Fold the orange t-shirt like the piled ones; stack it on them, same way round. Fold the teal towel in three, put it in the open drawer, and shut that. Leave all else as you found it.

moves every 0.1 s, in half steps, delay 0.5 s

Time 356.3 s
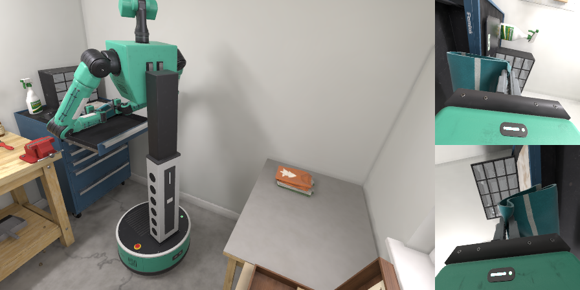C528 R299668694415507553506600497007e422633707 L267670647412507548494400504005e308648530

R479524519498492498500 L495544512498502496500
R481534519498496496500 L496546508498502496500
R483542521498498496500 L498544504496500494500e503500520
R485550517498500496500 L506542498495500490500e503500512
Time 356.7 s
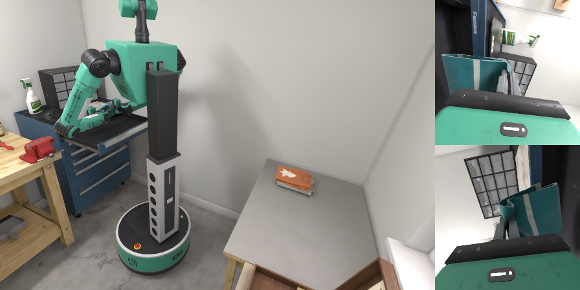C528 R294672700411507546506600497007e421630709 L265675651409508540493400503005e311651538

R489554511496500494500 L516540493493500486500e508504502
R500552502495500490500 L525538487493500482500e510506495
R512546497493500486500 L529532486493500482500
R525540491493500482500 L527530487493500484500
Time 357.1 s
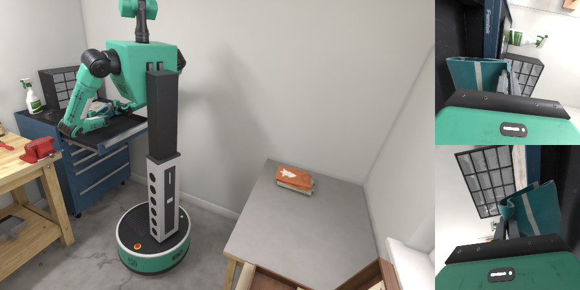C528 R289677705409508541508600497007e418630708 L264684654409510541491401504005e313652542

R531538488493500480500 L525530489491500483500
R529536486491500479500e508494508 L521526491491500481500
R525532487491500481500e501492510 L519522491493500482500
R523528489491500481500 L519522489493500484500
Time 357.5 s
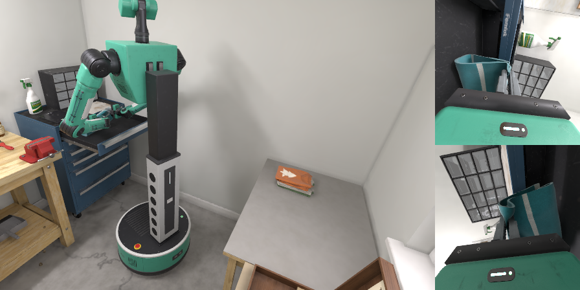C528 R287689708409513540512599494007e413632705 L266694653411521540481402509005e314652543

R523526489491500481500 L519522489493500484500
R521524491493500482500 L519520491493500486500
R521522491493500482500 L521520491493500486500
R521522491493500482500 L521520491493498486500
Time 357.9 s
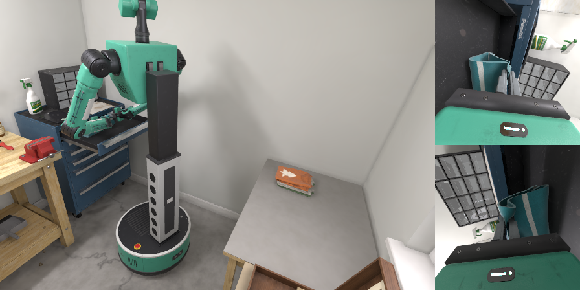C528 R292698706412528539525596489007e416632705 L271700651414534538469406514005e316653541

R521522491493500484500 L519520491495498486500
R521520489493500484500 L519518491495500486500
R521520489493500486500 L519516489495500486500
R521518489493500486500 L519516489495500488500
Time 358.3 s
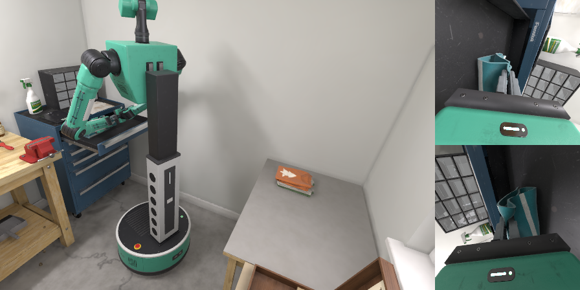C528 R297704704417541537537591483007e417631707 L275705649419546537458411519005e317654539

R521518489495500486500 L517516491495500490500
R519516491495500486500 L516514493495500490500
R516516493495500488500 L514512493495500488500
R516514493495500488500 L514512493495500490500
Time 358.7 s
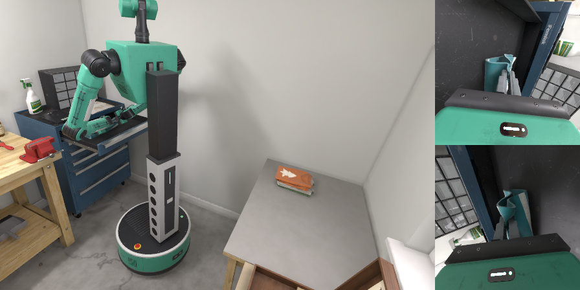C528 R301709702422553535548585478007e416629709 L279710648424556534449417523005e319655539

R517514491495500488500 L514512493497500490500
R516512493495500488500 L514510493497500490500
R514510493495500490500 L512508493496500492500
R514510493497500490500 L512508493496500492500
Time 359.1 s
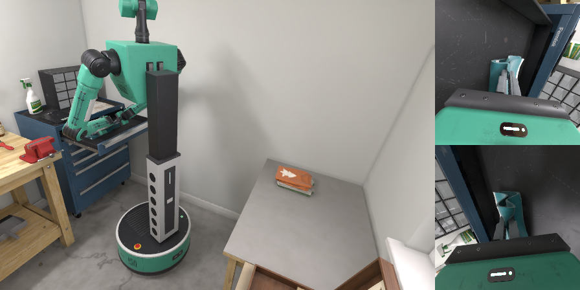C528 R305713700428562532556579475007e416627710 L282713646429563531443422526005e320655538

R512508493497500490500 L510508495496500492500
R508504494 L506504496496500494500
hold
hold
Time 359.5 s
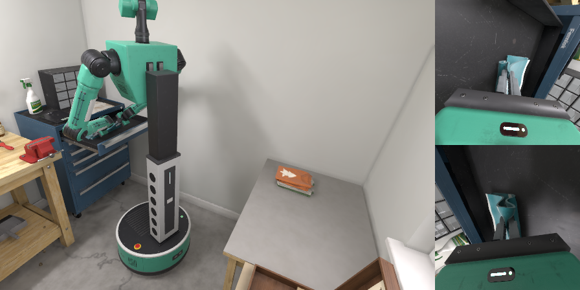C528 R308716699433568530562573472007e415625711 L285716645434569529437428528005e320655538

hold
hold
hold
L500500496
